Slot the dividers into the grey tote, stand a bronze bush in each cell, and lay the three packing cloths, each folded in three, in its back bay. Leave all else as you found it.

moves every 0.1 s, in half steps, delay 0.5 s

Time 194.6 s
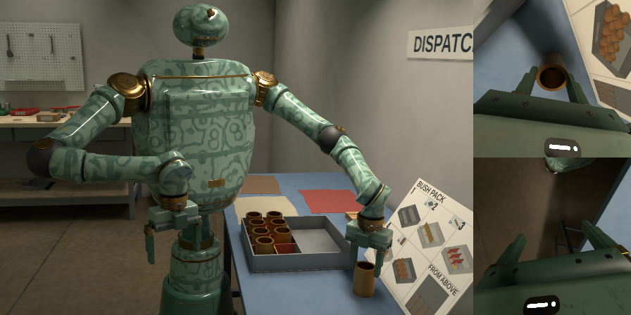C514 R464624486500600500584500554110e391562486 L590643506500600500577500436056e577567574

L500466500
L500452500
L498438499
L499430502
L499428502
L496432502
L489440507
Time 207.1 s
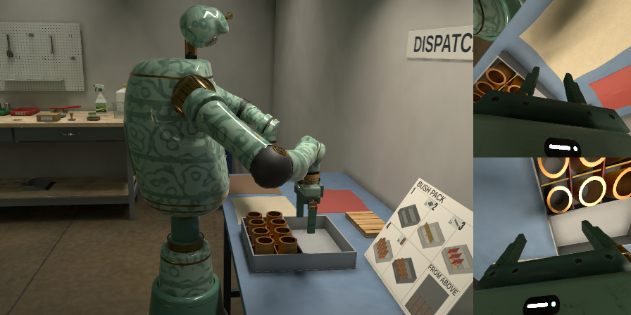C514 R553624540500600500486500599110e520562473 L529622636500600500569500572049e508561702

B498497560
B498497555
B498497550
B498498544
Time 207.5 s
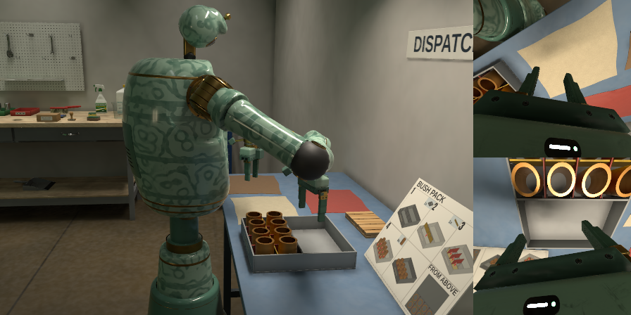C514 R560623560500600500464500593110e543562488 L516622649500600500552500586049e479561709

B499498538
B499498532
B499499526
B499499519
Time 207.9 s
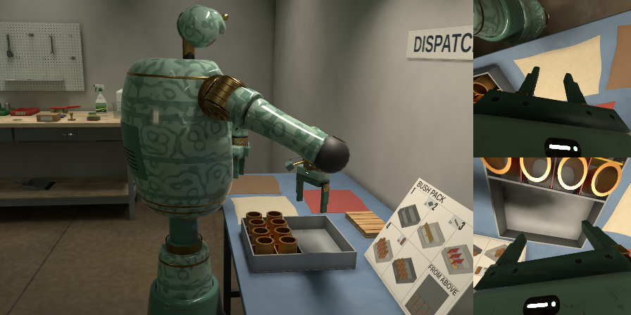C514 R563624577500600500449500586110e559562503 L503622657500600500536500593049e457561709

B500499512
B500500506
hold
hold
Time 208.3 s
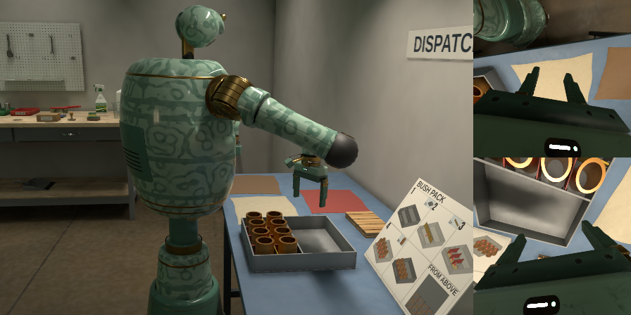C514 R563624588500600500440500580110e568562514 L495622660500600500526500597049e442561707

hold
R499500502500496500500 L501500498
R500500504500490500495 L502502497
R500500512500482500500 L502502492500498500500
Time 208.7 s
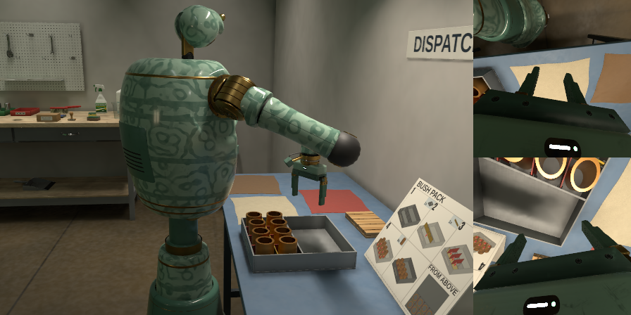C514 R563624591500600500437500578110e570562519 L493622661500600500523500597049e437561706

R500502516500476500492 L505504489500496500500
R497502520500468500500 L506504487500496500500
R499502521500464500495 L507506485500496500497
R498502522500462500500 L508506484500496500500
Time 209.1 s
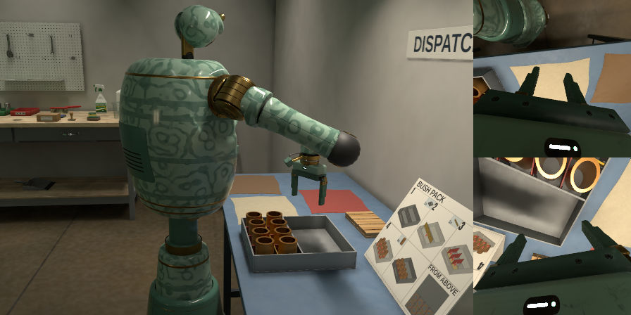C514 R563624591500600500436500577110e570562519 L493622661500600500523500597049e437561706

R498502522500462500496 L508506484500496500500
R498502522500462500500 L507504485500496500500
R500502523501462498495 L507504485500494500500
R499502525501462498500 L509506485
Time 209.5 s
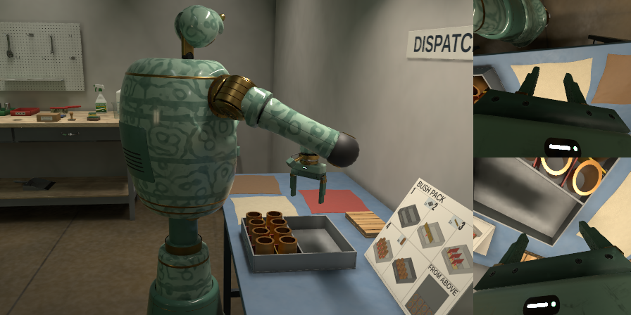C514 R563624594500600500422500562095e571563522 L494623659500600500520500598048e439562705

R498502522500462500495 L509506485500496500496
R498502522500462500500 L508506484500496500500
R498502522500462500496 L507506485500494500500
R498502522500462500500 L507506485
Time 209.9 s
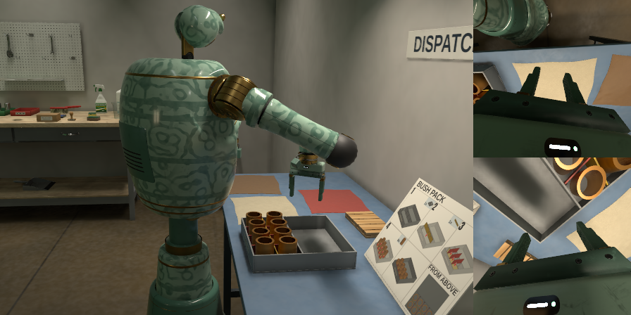C514 R562625599500600500408500538086e571565527 L496624655500600500517500598046e442564704

R498502522500462500495 L507506485501496498500
R500502523500462500500 L508506484501494498500
R500502523501462498495 L508504484500496500496
R498502522501462498500 L508504484500496500500
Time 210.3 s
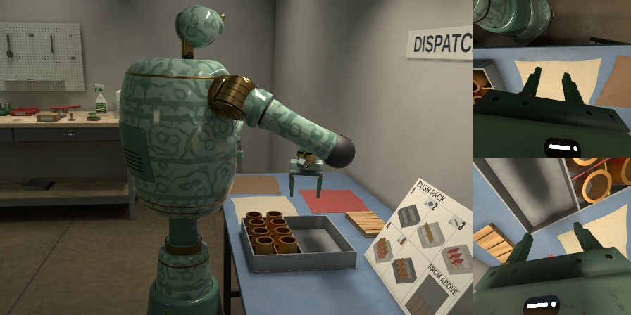C514 R562625604500600500401500511077e571567532 L497626652499600500514500599042e446565702

R498502522500462500496 L507506485500496500500
R498502522500462500500 L507506485500496500500
R498504522500462500495e492514521 L508506486500496500500
R497506524500462500500 L508508484500494500500
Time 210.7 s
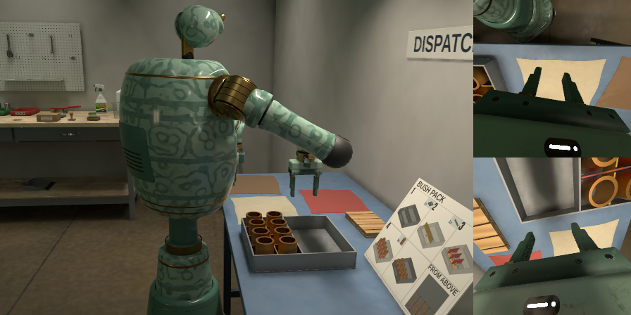C514 R562626609500600499402500482067e571568537 L499627649500600500510500600041e449566700

R498508522500464500497 L508510484500494500500
R498510522501462498500 L509510485498496499500
R498514522501462498497 L509512485498496499500
R496516521500462500500 L509512485500494500500
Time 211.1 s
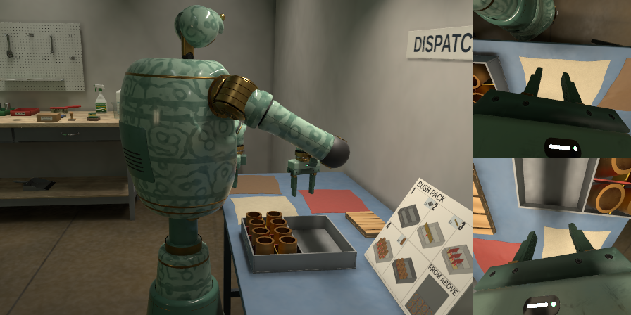C514 R562627615500600500412500452058e570570543 L501629645500600500507500600038e453568698

R496516521502462501497 L509512485500494500500
R498516522502462501500 L508512484500496500500
R498516522500462500496 L507514485500496500500
R496516521500462500500 L507514485500494500500
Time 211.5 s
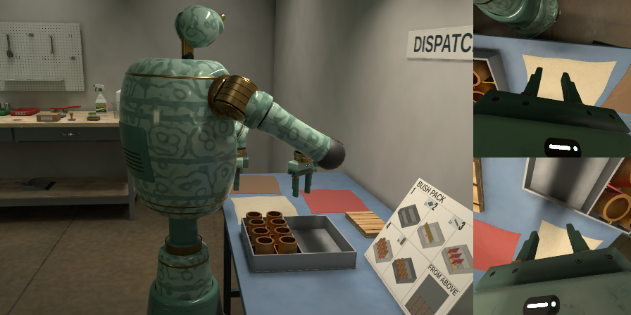C514 R562629619500600500427500432052e568572546 L503631643500600500504500600038e455570696

R496516521501462498497 L509514485501494498500
R496516521501462498500 L509514485501496498500
R496516521500462500497 L509512485500496500500
R498516522500462500500 L508512486500494500500
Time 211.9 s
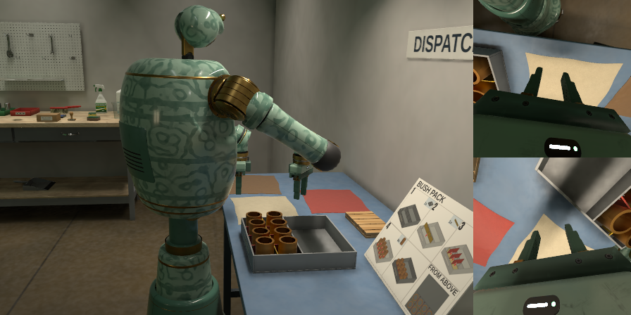C514 R561632624499600500449500414045e566574551 L505634639500600500500500600038e457572694

R498516522501464498500 L508512486500494500500
R497514520501468498500 L508512486
R498512515500472500497 L507510488498496499500
R498508511502478501500 L505506491
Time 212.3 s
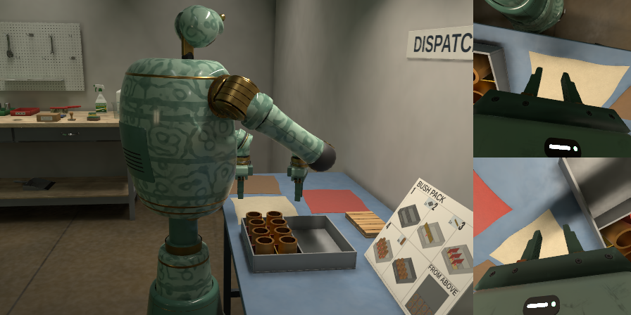C514 R561636628500600500475500403039e564576556 L507637636500600500496500600038e460574691

R499506506502486501500 L503504495
hold
R499500502
hold
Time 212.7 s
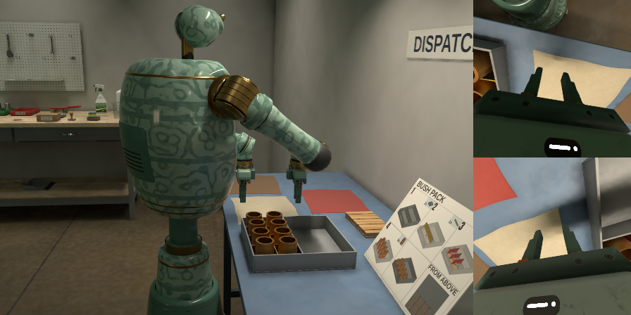C514 R561640633500600499500499400036e562577560 L509640633499600500493500600038e462576688

hold
hold
hold
R501508498 L499510495
R501520498 L499520490
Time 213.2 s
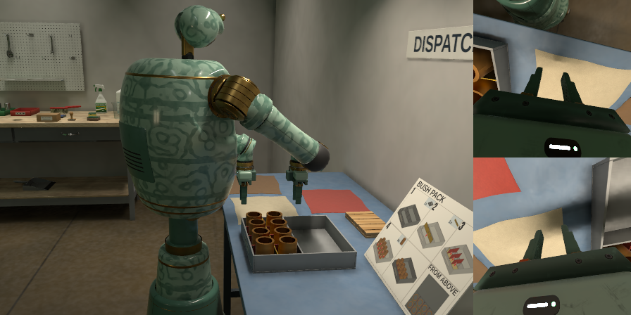C514 R560641634499600500509500400036e561578562 L509641633500600500491500600038e462577687

R498536499 L500536484
R498546499 L502546482
R499548497 L500548484
R499544497 L502544489
R498538499 L501538494
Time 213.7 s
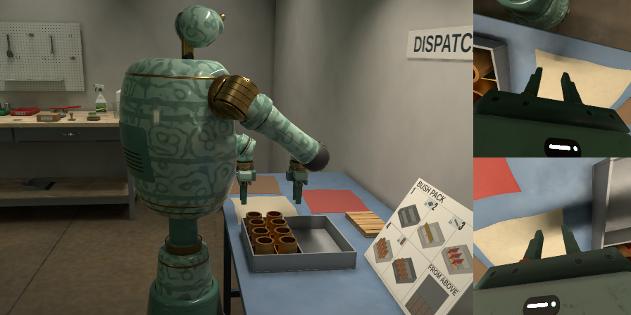C514 R561641634500600500509500400036e561578562 L509641632500600500491500600038e462577686

R500530500501500498500 L499532497
R500522500 L500522500
R500514500 L500514500
R498508499 L498506499
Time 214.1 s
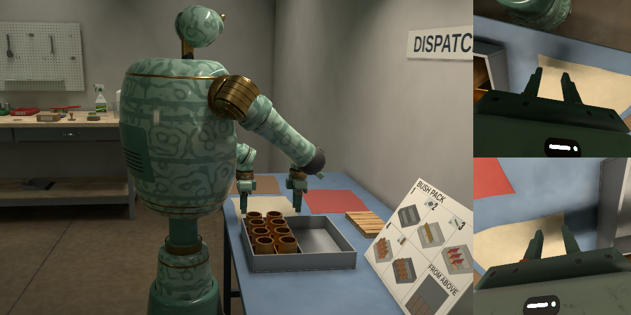C514 R561652634499600500509500400036e557582563 L510652629499600500492500600038e462583681

R498502499
hold
hold
hold
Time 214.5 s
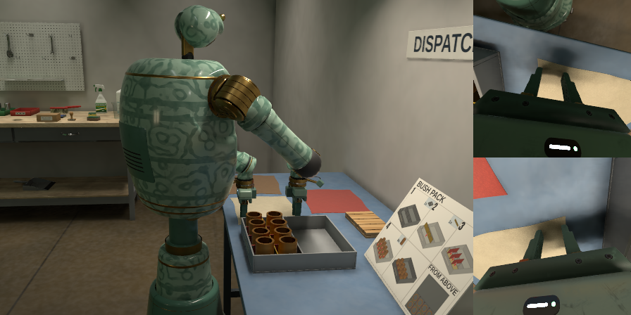C514 R561657634500600500509500400036e555584564 L510658629500600500491500600038e461585679

R500502500 L500502500
R500504500 L500504500
R500506500 L501504498
R500506500 L500504500500500500497
L500506500
hold
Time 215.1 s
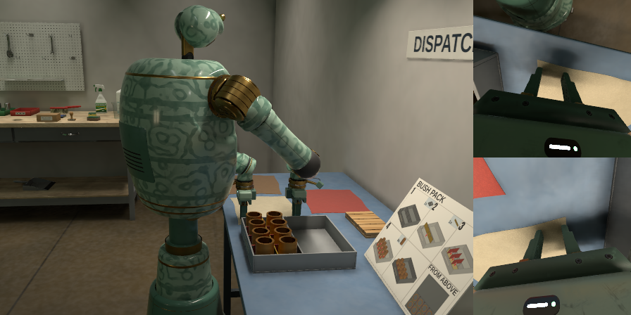C514 R560658634500600500509500400036e555584564 L510658628500600500492500600038e461586679

L498504499
R500506500500500500494 L498504499500500500495
hold
hold
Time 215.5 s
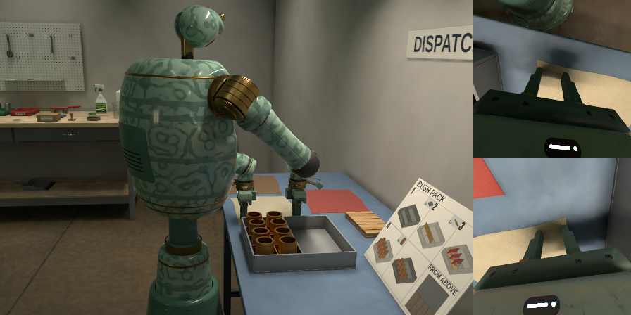C514 R560659634500600500509500400036e554584564 L510659628500600500491500600037e461586678

R499504497
R499504497500500500495 L500504500500500500496
hold
R501504498500500500496 L499504502500500500495
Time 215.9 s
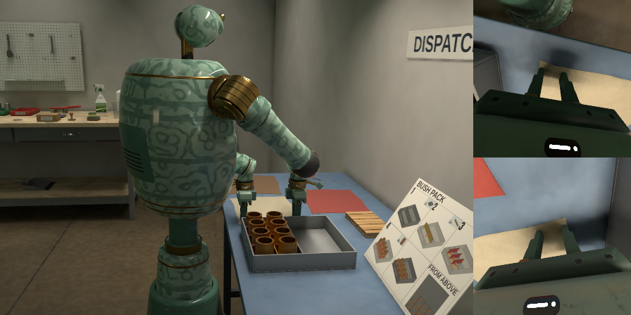C514 R560659634500600500509500400036e554584565 L510659628500600500491500600031e461586678

R501506498
R501506498500500500495 L499504502500498500494
hold
R501504498500500500495 L497504501499500502496
